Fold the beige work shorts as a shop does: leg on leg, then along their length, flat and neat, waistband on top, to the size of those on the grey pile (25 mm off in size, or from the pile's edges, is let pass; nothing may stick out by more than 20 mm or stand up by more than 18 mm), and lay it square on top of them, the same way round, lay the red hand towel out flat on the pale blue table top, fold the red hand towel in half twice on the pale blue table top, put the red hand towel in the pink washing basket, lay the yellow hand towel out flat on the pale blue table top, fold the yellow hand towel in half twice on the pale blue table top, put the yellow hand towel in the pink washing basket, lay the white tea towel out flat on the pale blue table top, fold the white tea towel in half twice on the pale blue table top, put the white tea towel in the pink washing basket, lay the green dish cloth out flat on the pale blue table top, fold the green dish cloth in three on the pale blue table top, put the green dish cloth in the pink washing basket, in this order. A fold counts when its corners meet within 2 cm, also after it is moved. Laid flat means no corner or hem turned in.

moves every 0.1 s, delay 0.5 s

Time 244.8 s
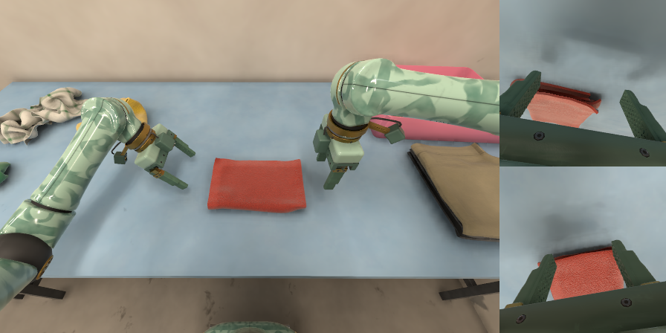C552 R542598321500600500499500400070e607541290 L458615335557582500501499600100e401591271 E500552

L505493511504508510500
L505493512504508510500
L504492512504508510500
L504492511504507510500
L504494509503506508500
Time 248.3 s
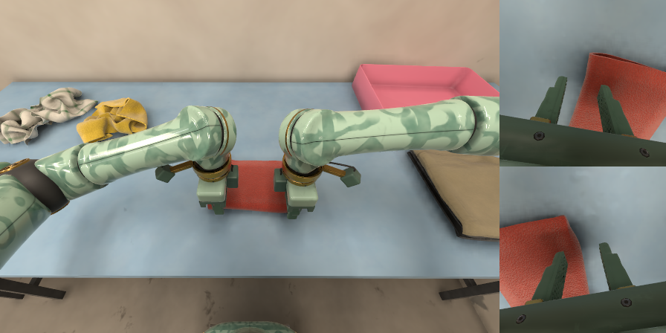C552 R521608304500600499498499400041e592545298 L483609306500600500501500600040e413571293 E500552

R500510499 L500509499
R500510499 L500510500
R501509499 L500509500
R500507500 L500507499499500500500
R500505499 L500505500
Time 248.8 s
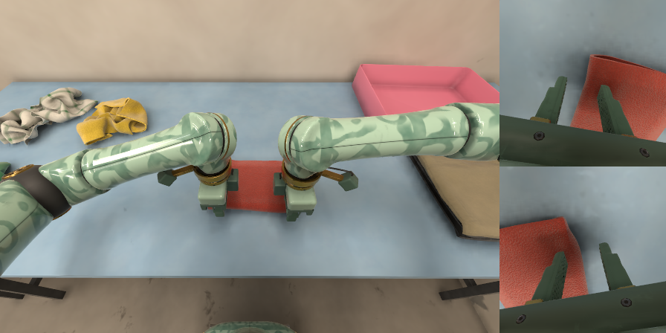C552 R521611304500600500499500400041e592548298 L483613306500600500501500600040e413574292 E500552

L500503500
hold
R500500500
hold
hold
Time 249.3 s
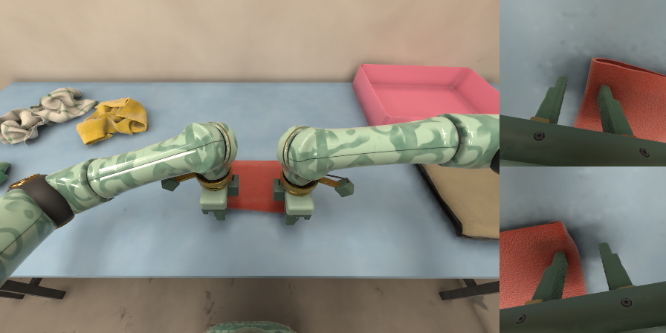C552 R521616304500600500499500400041e592551297 L483617306500600499501501600040e413577290 E500552

hold
R500499499 L499500498
R500500498 L499499497501500500500
R500500496 L499499496
R500500496500500501500 L500500496
R500499496 L500500496
R500500496 L500500495
R500500495 L500500495
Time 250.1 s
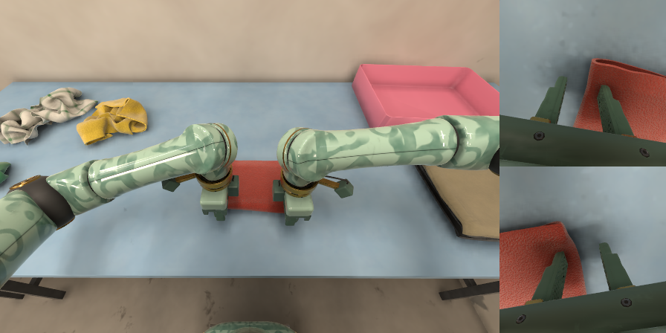C552 R521616304500600500499500400041e592551297 L482618306500600500501500600040e413578290 E500552

R500500495 L500500496
R500499496 L500500496
R500499497 L500500496
L500499497
R500500498
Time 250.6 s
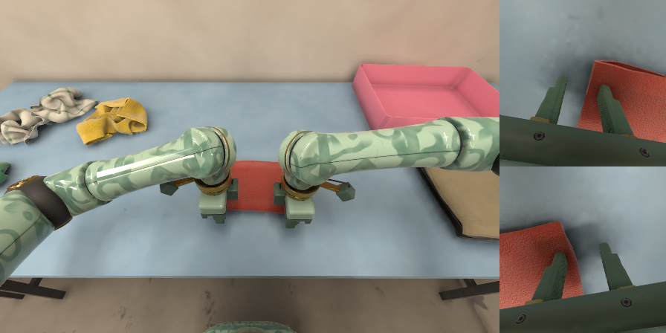C552 R521616302499600500499500400041e593551297 L482617304500600501501499600040e412578289 E500552

R500500499
hold
R500498500500500500503 L500499500500500500504
R500491500 L500491500
R500483502501500500509 L500483501500499500509e500489507
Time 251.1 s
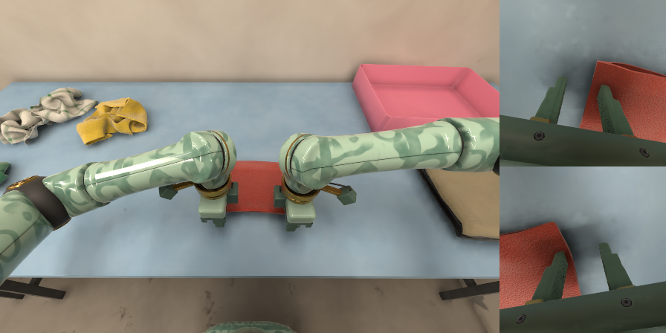C552 R521616301499600500499500400041e593551297 L482617302500600500502500600040e412577289 E500552

R501480504 L498479504500499499500
R504481506500499502509 L496480507499500497509
R510487508499499504500 L490486513500501494500
R516494510500499507509 L484492518500501491509
R521498512500499508500 L478496521500502490500
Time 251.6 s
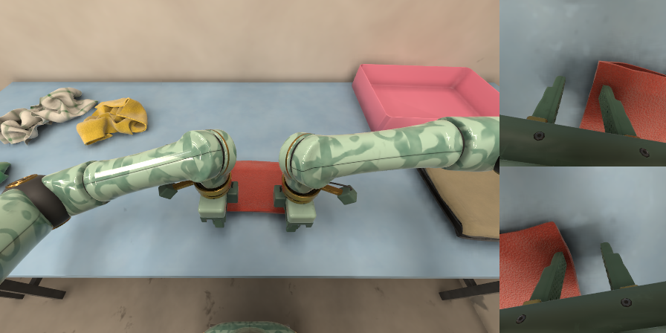C552 R521614301499600500499500400053e593549297 L482615302500600500501500600053e412575291 E500552

R525499513500499508509 L474497524500502489509e478515478
R526499514500498508500 L474497525500501489500e482514479
R524499516500498509506 L477498525500501490506e487512483
R521500518500499510500 L482500524501502491500
R518502519500499510506 L487502523501502491506
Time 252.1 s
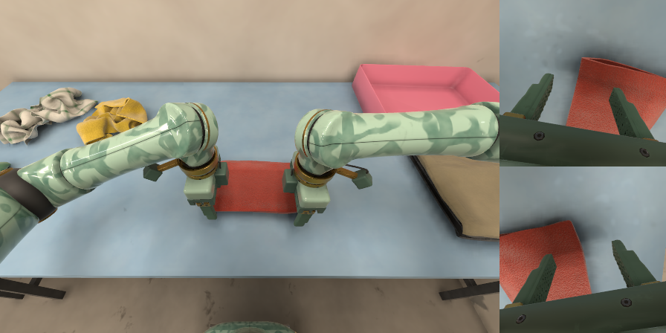C552 R526607305492600501501501400071e603547291 L477608309510599500502500600071e404575287 E500552

R517504522501498510500 L490504523501501491500
R516506524501498511505 L490507523501501491505
R515508526501498511500 L492509523501502491500
R514509527501498510503 L494510522501502492503
R511508524501498508500 L496509518501501493500
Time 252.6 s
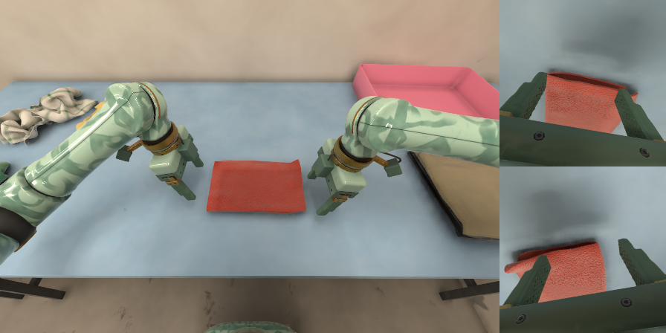C552 R539607314475597500503501400092e617551279 L466607322529596499505499600092e398581279 E500552

R508506518501499506500 L497507513501501495500
R503503509500500504500 L499504506
R501500502500500501500
hold
hold
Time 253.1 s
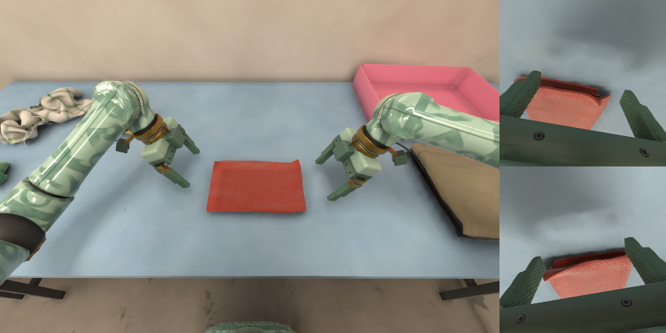C552 R546610326459591501506503400100e619554275 L462610334543590499508498600100e400585277 E500552

R501495500501497498497 L498494497501501502496
R501489501502494496493 L497487494502503504486
R501482501503491493500 L495479491502505507500e493487506
R502478501504489491496 L494474489503507509491
R502477502504488491500 L494473489503508509500
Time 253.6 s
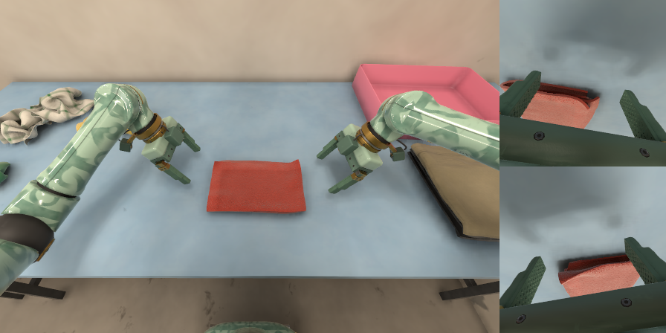C552 R548611332453588501507504400100e619556275 L461613337547588499509497600100e402586277 E500552

R501478503504487490495 L494474490502508509491
R501480503505487490500 L493476492502508510500
R501482503504487490496 L493478493503508510492
R502486503504487491500 L494481495503508509500
R501489503504486492500 L493484498502508508500
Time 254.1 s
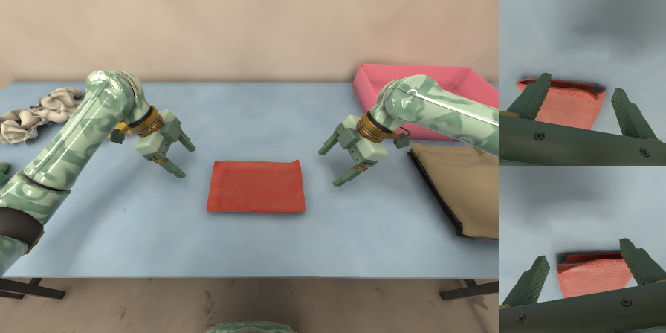C552 R549604332463593499522508403089e617551279 L459604333536593500518494598077e398579280 E500552

R499491503503485494500 L494486499501509506500
R496492503501484496497 L495486500501510503500
R494492503501484498500 L494487500501511502500
R492493503501484498500 L494487500501511502497
R490494503501484498500 L494488501501511503500e497484504
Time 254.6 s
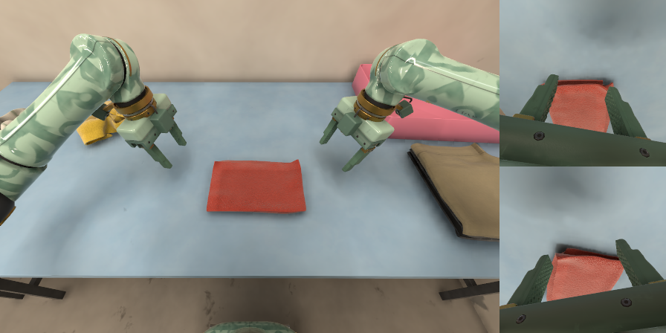C552 R550595334480598500546509412080e612545284 L455592330520598500533493594060e394566286 E500552

R488494503502484498496 L494488502501510503500e497481504
R486494504502484497500 L494489503501510503500e496481503
R485494504501484497500 L495489503501510502497e497483502
R482495503501483498500 L494490504501510502500e499487502
R481495503502483498497 L493491505501511502500e500488502
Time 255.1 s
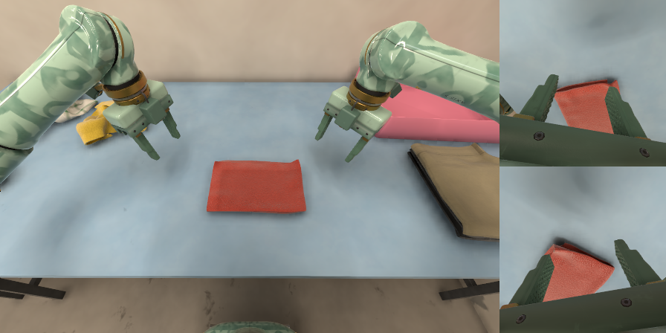C552 R547591335487599498570508429077e607544289 L452586330513599499551494586057e393559288 E500552

R480496504502484497500 L494492506501511503500e500487503
R478496505501484497500 L494492507501510503500e500486503
R477497505501484498500 L494493509501510503500e502490503
R476497505502484498496 L493494510501510502497e503493503
R475498504502484498500 L493496510501510502500e502492503
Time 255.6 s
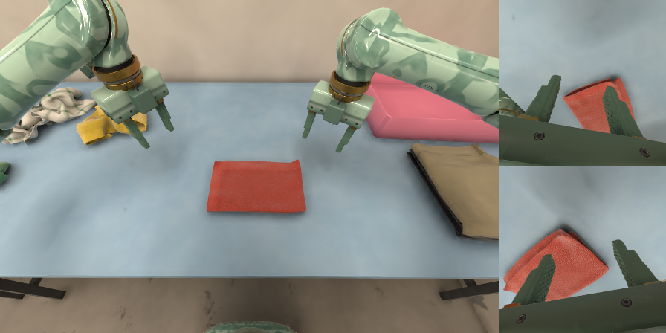C552 R539588337492600498589506454069e598543295 L449581332508600499566495575054e392551289 E500552

R474498504501484498500 L494497511501510503500e503492503
R478499504501487498500 L495497510501509502500e504495503
R484499503501491499500 L496498508501506501500e503498502
R492499501501495499500 L498499504501503501500
R498499500
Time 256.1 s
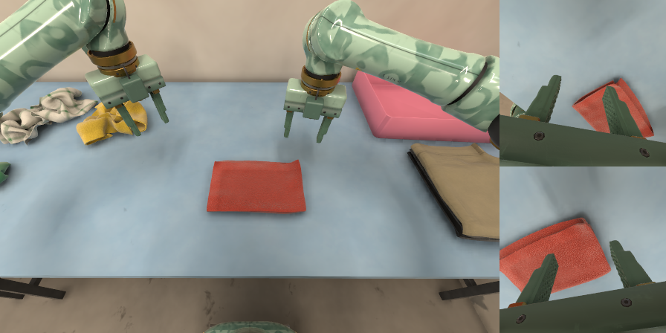C552 R527587340497600499598502483066e586543301 L445577337503600499580498560051e393545291 E500552

hold
hold
B498497500
B494488499
B488477498
